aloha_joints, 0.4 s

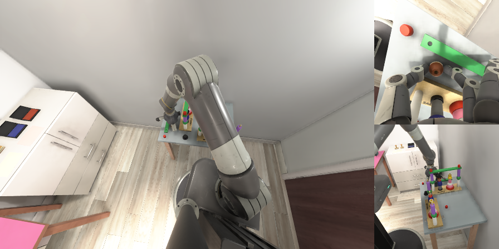R joints -49 49 3 102 -13 33 11, 401 421 27, 0 0 -100, 81 58 0, 34, tips 0 -31 176, 30 121 161, 0 26 179, -30 124 157. Torso joints 771. Camera 2 177 872, 46 15 -88, 31 -95 0
[-0.847, 0.859, 0.053, 1.785, -0.232, 0.579, 0.185, 0.22, 0.000, -0.031, 0.176, 0.030, 0.121, 0.161, 0.000, 0.026, 0.179, -0.030, 0.124, 0.157, 0.771]

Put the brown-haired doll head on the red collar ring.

[-0.842, 0.757, 0.060, 1.816, -0.247, 0.662, 0.157, 0.11, 0.000, -0.021, 0.173, 0.030, 0.111, 0.168, 0.000, 0.011, 0.174, -0.030, 0.113, 0.166, 0.771]
